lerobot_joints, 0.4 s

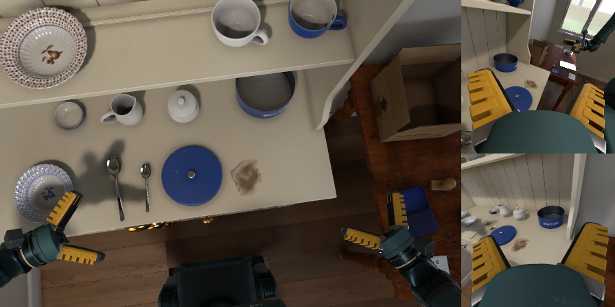R joints 51 11 -12 139 85 77 13, 373 -370 256, 88 47 -12, 47 -88 0, 87. L joints 31 14 2 131 68 76 33, 422 182 312, 29 -95 -7, -95 -30 6, 87. Torso joints 184. Camera 388 -79 1028, 18 -3 -98, -14 -99 0
{"right_j1.pos": 51.4, "right_j2.pos": 11.2, "right_j3.pos": -11.8, "right_j4.pos": 139.2, "right_j5.pos": 85.4, "right_j6.pos": 76.8, "right_j7.pos": 12.6, "right_grip.pos": 100, "left_j1.pos": 30.9, "left_j2.pos": 14.1, "left_j3.pos": 2.1, "left_j4.pos": 131.1, "left_j5.pos": 68.2, "left_j6.pos": 76.3, "left_j7.pos": 32.8, "left_grip.pos": 100, "t1.pos": 184.1}

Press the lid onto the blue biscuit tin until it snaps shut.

{"right_j1.pos": 48.6, "right_j2.pos": 11.8, "right_j3.pos": -10.1, "right_j4.pos": 139.9, "right_j5.pos": 88.6, "right_j6.pos": 72.4, "right_j7.pos": 11.3, "right_grip.pos": 54, "left_j1.pos": 30.9, "left_j2.pos": 14.2, "left_j3.pos": 2.1, "left_j4.pos": 131.0, "left_j5.pos": 68.1, "left_j6.pos": 76.4, "left_j7.pos": 32.8, "left_grip.pos": 100, "t1.pos": 184.1}
